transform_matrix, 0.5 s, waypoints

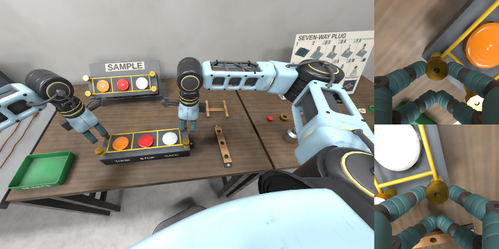R 405 -165 96, 0 0 -100, 85 -53 0, 19, tips 18 -17 131, 19 19 131, -19 6 127, -19 -6 127. L 498 153 96, 0 0 -100, -90 -43 0, 19, tips 18 18 131, 19 -18 131, -19 -6 127, -19 6 127. Base. Camera 121 -30 529, 54 -24 -80, -41 -91 0
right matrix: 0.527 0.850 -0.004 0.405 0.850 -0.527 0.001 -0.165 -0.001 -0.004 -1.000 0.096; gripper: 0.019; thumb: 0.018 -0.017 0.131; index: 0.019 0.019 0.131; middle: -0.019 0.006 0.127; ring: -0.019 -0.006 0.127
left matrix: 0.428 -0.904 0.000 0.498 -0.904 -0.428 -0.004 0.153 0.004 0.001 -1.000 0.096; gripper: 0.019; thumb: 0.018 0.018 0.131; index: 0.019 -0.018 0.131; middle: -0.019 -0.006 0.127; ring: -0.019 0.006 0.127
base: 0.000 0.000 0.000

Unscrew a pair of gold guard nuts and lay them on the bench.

right matrix: -0.739 0.674 -0.004 0.428 0.674 0.739 0.003 -0.162 0.005 0.000 -1.000 0.097; gripper: 0.005; thumb: 0.018 -0.004 0.126; index: 0.019 -0.001 0.124; middle: -0.019 0.001 0.124; ring: -0.019 0.000 0.124
left matrix: 0.967 0.255 0.003 0.488 0.256 -0.967 -0.008 0.131 0.001 0.009 -1.000 0.097; gripper: 0.005; thumb: 0.018 0.006 0.126; index: 0.019 0.003 0.123; middle: -0.019 0.002 0.123; ring: -0.019 -0.001 0.123
